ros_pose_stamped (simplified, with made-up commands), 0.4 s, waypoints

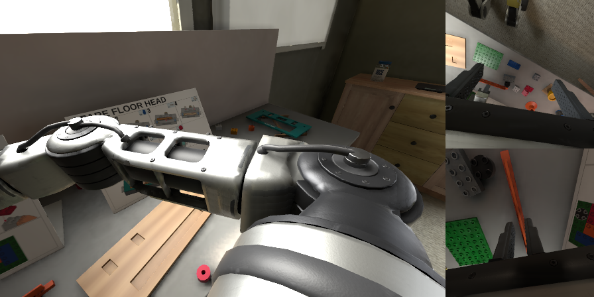R 489 83 63, 0 0 -100, 99 -17 0, 17. L 237 194 345, 0 0 -100, 0 100 0, 110. Base. Head -59 35. Camera 85 -76 455, 42 -71 -57, -86 -51 0
right_pose: {position: {x: 0.4895, y: 0.0825, z: 0.0626}, orientation: {x: -0.765, y: -0.644, z: 0.002, w: 0.000}}
right_gripper: {position: 0.0170}
left_pose: {position: {x: 0.2374, y: 0.1941, z: 0.3446}, orientation: {x: -0.001, y: 1.000, z: -0.001, w: 0.000}}
left_gripper: {position: 0.1100}
base: {forward: 0.0000, left: 0.0000, turn_left: 0.000}
head: {pan: -1.037, tilt: 0.605}

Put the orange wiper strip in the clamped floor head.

right_pose: {position: {x: 0.4896, y: 0.0816, z: 0.0564}, orientation: {x: -0.766, y: -0.643, z: 0.001, w: 0.000}}
left_pose: {position: {x: 0.2373, y: 0.1942, z: 0.3446}, orientation: {x: -0.001, y: 1.000, z: -0.001, w: 0.000}}
base: {forward: -0.0002, left: 0.0000, turn_left: 0.000}
